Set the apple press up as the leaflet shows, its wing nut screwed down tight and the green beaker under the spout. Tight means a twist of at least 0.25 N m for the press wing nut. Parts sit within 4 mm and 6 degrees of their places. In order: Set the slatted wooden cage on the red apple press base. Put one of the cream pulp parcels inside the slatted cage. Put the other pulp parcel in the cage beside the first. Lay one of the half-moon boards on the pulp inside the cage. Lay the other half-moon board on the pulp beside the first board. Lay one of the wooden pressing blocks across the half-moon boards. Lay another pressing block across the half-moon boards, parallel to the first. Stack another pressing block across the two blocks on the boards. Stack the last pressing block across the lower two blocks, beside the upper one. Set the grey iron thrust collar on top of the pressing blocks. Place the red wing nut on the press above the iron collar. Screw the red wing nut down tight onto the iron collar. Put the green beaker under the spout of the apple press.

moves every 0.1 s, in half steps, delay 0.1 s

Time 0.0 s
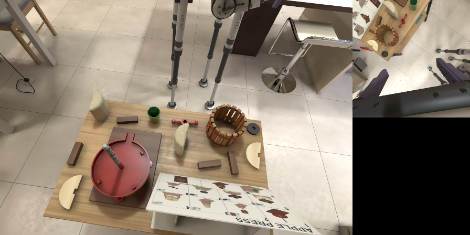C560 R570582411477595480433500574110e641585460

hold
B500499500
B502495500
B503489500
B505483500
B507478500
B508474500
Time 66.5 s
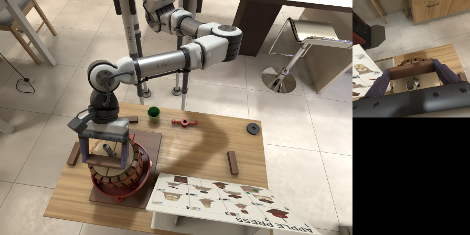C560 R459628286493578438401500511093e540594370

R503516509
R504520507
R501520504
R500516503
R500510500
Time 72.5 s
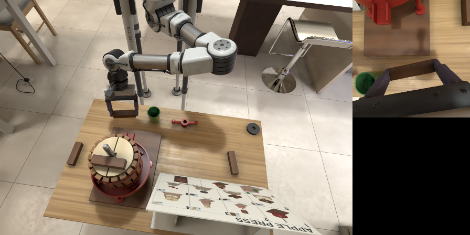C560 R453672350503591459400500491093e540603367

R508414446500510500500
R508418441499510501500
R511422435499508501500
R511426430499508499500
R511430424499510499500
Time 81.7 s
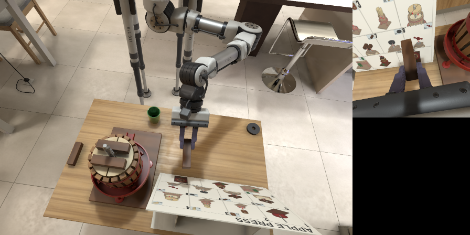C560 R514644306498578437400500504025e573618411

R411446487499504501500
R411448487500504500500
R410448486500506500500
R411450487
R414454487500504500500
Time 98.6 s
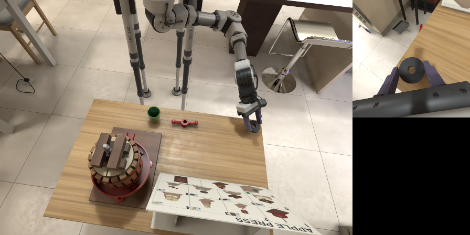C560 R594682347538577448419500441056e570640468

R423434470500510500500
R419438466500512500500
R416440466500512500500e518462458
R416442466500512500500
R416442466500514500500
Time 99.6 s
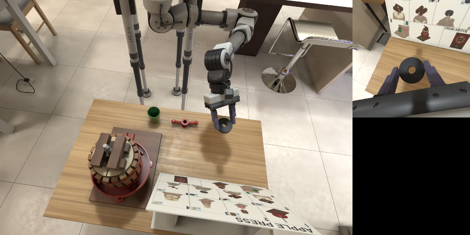C560 R550649329524577441407500462056e578622443

R413446466500516500500
R413446466500518500500
R412446464500518500500
R412448464500516500500
R411448466499516499500
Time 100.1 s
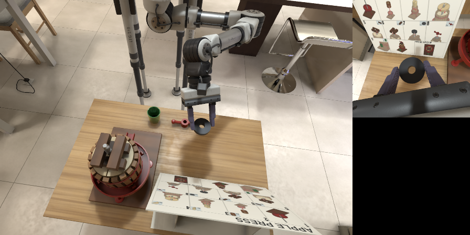C560 R526635319514577438403500478056e576612423

R411450466497516500500
R411450466499516501500
R412450464500516500500
R409452464500516500500
R409454464499516501500
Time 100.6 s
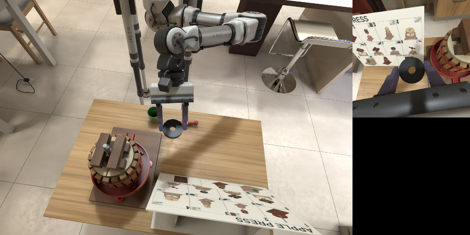C560 R502621309505577436400500492056e568601402

R409456464499514501500
R408458466499512499500
R406460464499512499500
R411466466499512501500
R418474467499510501500
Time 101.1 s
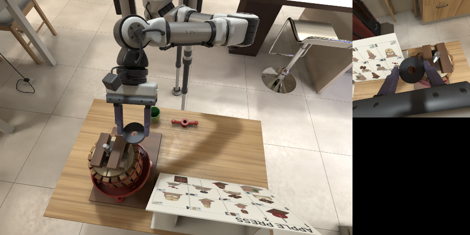C560 R477610300497577436400500505056e554591384

R427488472500508500500
R440500477
R461512484499504501500
R479516492
R493510498
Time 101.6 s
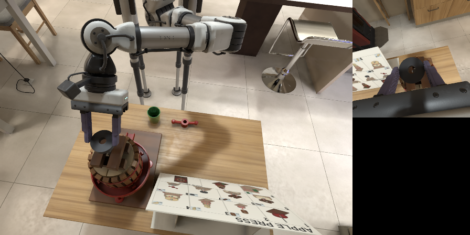C560 R461610293493577436401500510056e541588373

hold
hold
hold
R500512503
R498524504499502499500
R500530503
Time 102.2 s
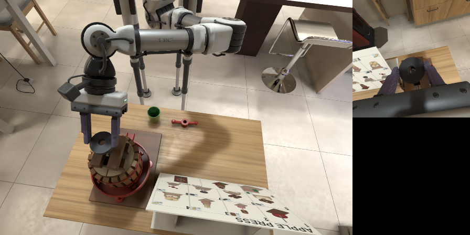C560 R460612293493577436401500510056e541589372

R501530501
R501532501
R499530501
R499520501
R499514501
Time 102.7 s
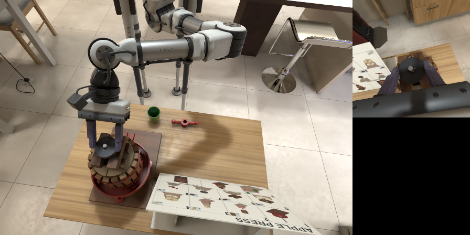C560 R460621294493576436401501511056e543593372

hold
R501502501500500500516
hold
hold
hold
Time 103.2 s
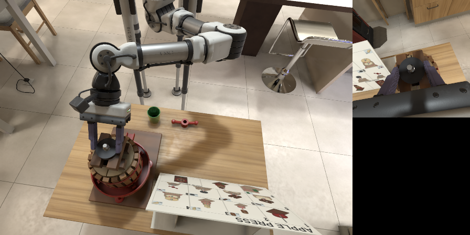C560 R460622294493576436401500511056e543594372

R500500500
hold
R500496500
R501478501
R505458506501498501500
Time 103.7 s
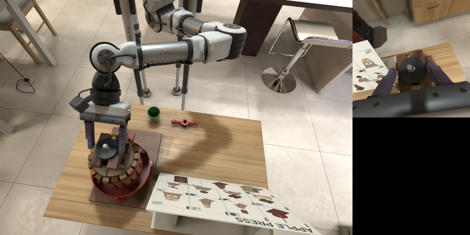C560 R460622294493576436401501511072e543594372

R529456525506486500500
R551470546511474500490
R562500555514468500500
R563526556516466499500
R560540553517464501500
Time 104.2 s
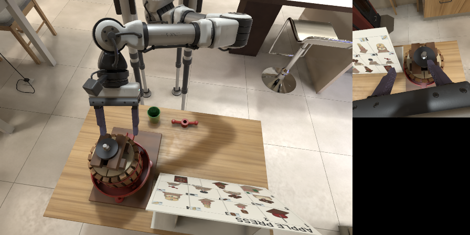C560 R471616304504581442400500492072e546588377

R555542550515464502500
R549542547515464505500
R547542544515464505500
R545542543515464505500
R541542541514466506500
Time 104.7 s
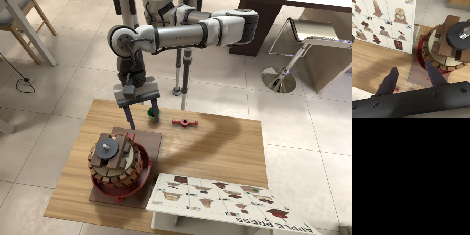C560 R485626317519589458408500460062e552589383

R538542541512466508500
R537540540514466509500
R538540538514464509500
R535542538512464510500e520494530
R535542538512466510500e521490535
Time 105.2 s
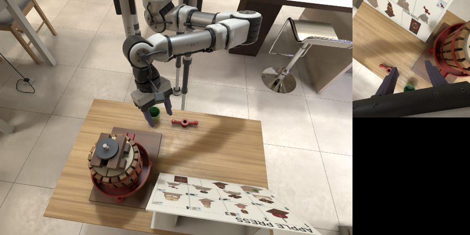C560 R495638327522594475426500433062e558593388

R535540538510466510500
R533544538508466512500
R534546537509466513500
R534546537509466513500
R534548539507464513500
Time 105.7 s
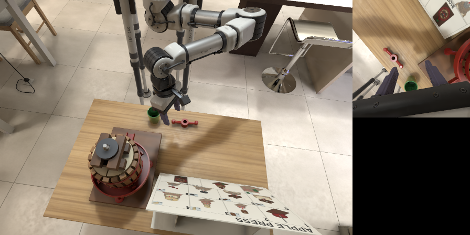C560 R504649337517598490451500413062e565595397

R535552538505464514500
R535554538505466514500
R535558538505468514500
R534558537504470513500
R529556531502474511500
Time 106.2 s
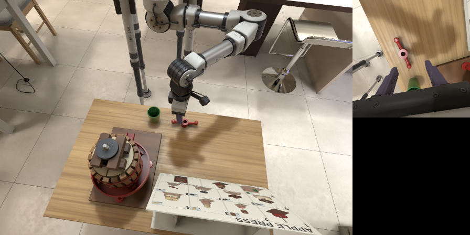C560 R514664348506600499481500402062e573606411

R523552525500480508500
R515544516500486506500
R510532510501492504500e508526517
R504516504501496501500e503518506
R501504501500498500500e499506501
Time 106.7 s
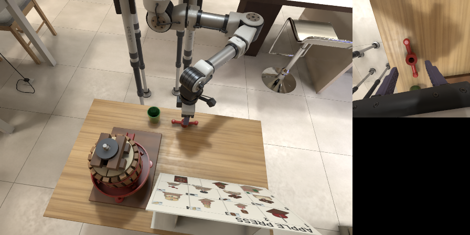C560 R518676353500600500496500400062e576615422

hold
hold
hold
hold
R500524497
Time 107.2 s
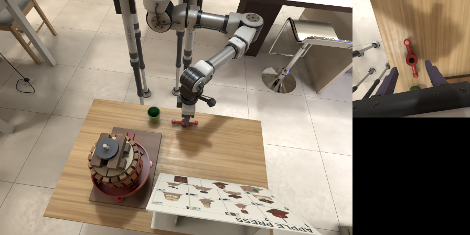C560 R518676353500600500496500400062e576616422

R500546497
R499554499
R500552500
R500542500
R500530500
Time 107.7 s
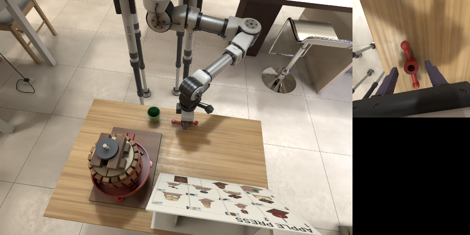C560 R518688352500600500496500400062e576620422

R500516500
hold
hold
R500498500500498500460
R500500500500498500460
R500500500500500500460
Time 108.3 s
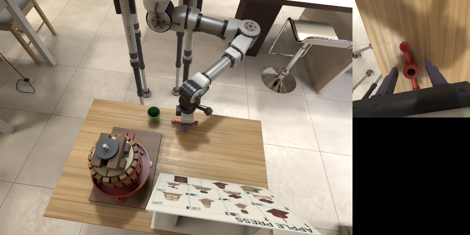C560 R518691352500600500497500400062e576623422

R500500500500500500460
R500500500500500500460
R500500500500500500490
R500496500500500500490
R497476497500500500490
R493452493
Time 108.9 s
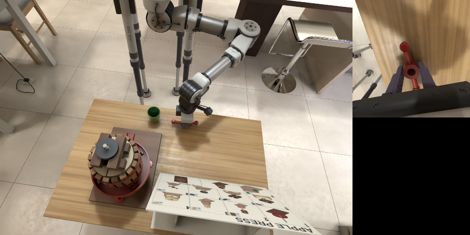C560 R518691352500600500497500400034e576622422

R482430481499504499500
R470414471500506500500
R459410459500506500500
R454414453500508500500
R449416452500510500500
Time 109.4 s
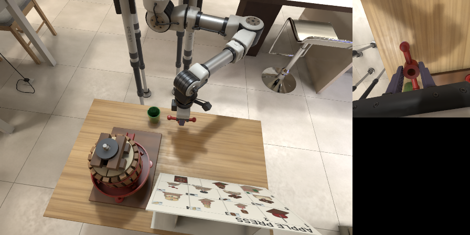C560 R512672346500600500494500400034e574613413

R448416450500510500500e467466430
R448418447500510500500e461466429
R448420447500510500500
R447418446497510500500
R445420447497510500500
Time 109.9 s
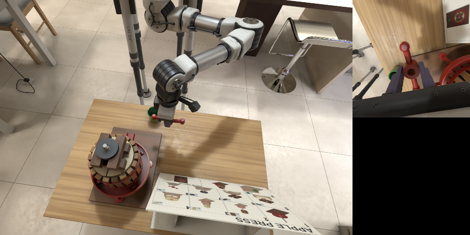C560 R498649333500600501484501401034e564602393

R447422446500510500500
R445422444500512500500
R443422444500512500500
R441424443497510500500
R441426440497510500500
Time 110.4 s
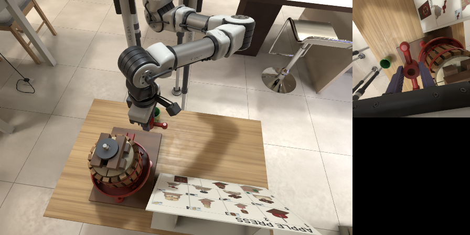C560 R484628318500600501474501403034e548590378

R443428441499510499500
R441434443500508500500
R441444443499506501500
R448464447497506500500
R456484453
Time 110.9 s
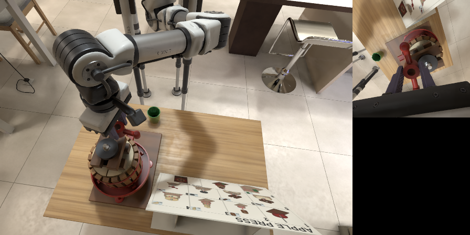C560 R468610302500600501466500406034e525581365

R470502468499502499500
R485516484
R496514493
hold
hold
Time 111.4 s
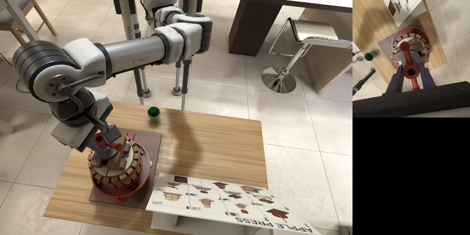C560 R460611295500600500464500407034e515581361

R500500500500502500500
hold
R500498500
R501498501
R500502503
R500506503
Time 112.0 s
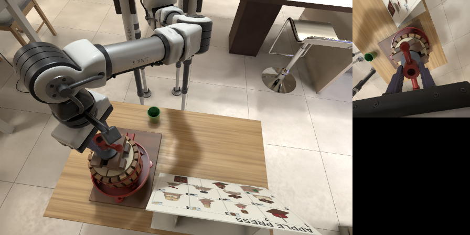C560 R460611295500600500463500407034e515581361

R499508501e503512497
R500508500
R499508501
R500506503
R501508501
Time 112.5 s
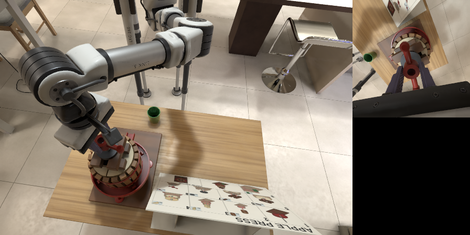C560 R460613295500600500463500407034e516583360

R500508500
R500508500
R500508500
R500508503
R501498501
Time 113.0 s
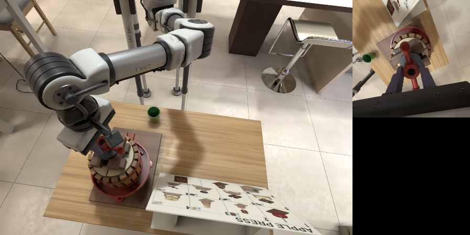C560 R460615295500600500463500407034e516584360

hold
hold
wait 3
R500498503500524500500
R500498503500552500500
R500498503500576500500
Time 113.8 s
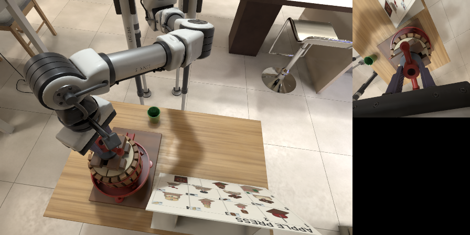C560 R460615295500600500453500412034e516584360

R500498503500592497500
R500498503500600497500
R500498503500604497500
R501498504501606499500
R501498504501606499500
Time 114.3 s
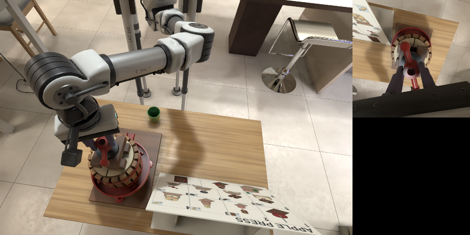C560 R460616295500600499402500480034e517587360

R503498503500606497500e501496501
R503498503502606496500
R503498503500606494500
R503498503500604494500
R503498503499594496500
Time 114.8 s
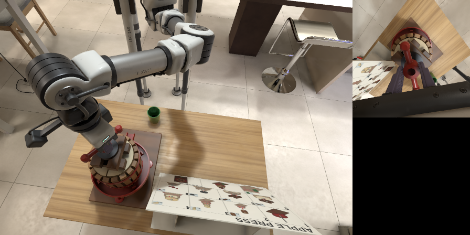C560 R460616295499600500429499570034e517588359

R503500503499580496512
R504500502499548496500
hold
hold
hold
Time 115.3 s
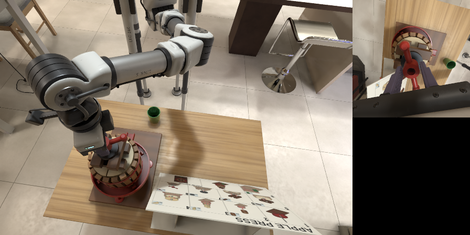C560 R460616295499600500468499595045e516589359

R500500500
R500496500500500500460
R499474501500500500460
R497456503500498500460
R494458505497490506500
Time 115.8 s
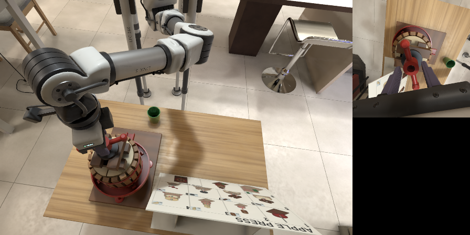C560 R460612295500600500468500595046e516588359

R494472508495478513460
R493484510494470517473
R491490511492468515500
R490494510492468515500
R491496508490468515500
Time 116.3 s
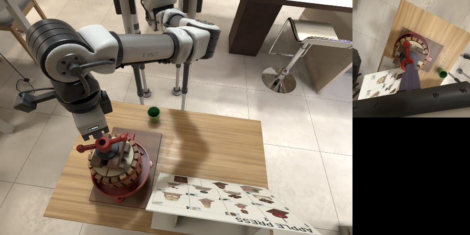C560 R458606298489599493447500585000e520585361

R491498508490468515500
R493498507490468515500
R493498507488468514500
R493498507487468512500
R494498508485468511500
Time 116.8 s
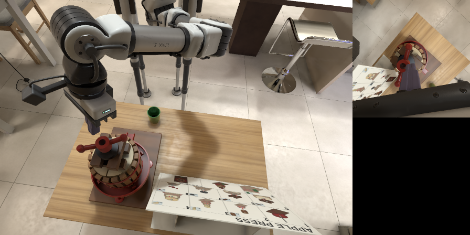C560 R456606300481596478424500565000e529586365

R494498508485468511500
R494498508485468511500
R496500507484468509500
R500504508484468507500
R502510511486470505500
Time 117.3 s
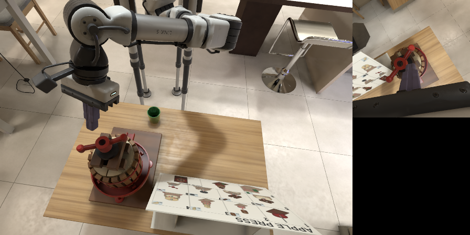C560 R455605302483590459408500538000e536585370

R515526513491482505500
R528540515497494503500
R534542510
R525532504
R514518500
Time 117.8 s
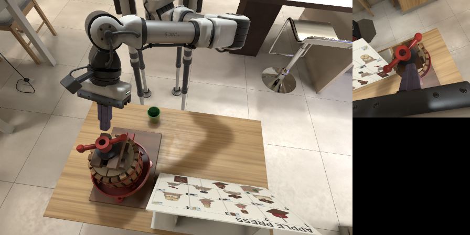C560 R460613305486587452404500527000e543587375

hold
hold
R500500500
R504500499
R522502488
R541502473
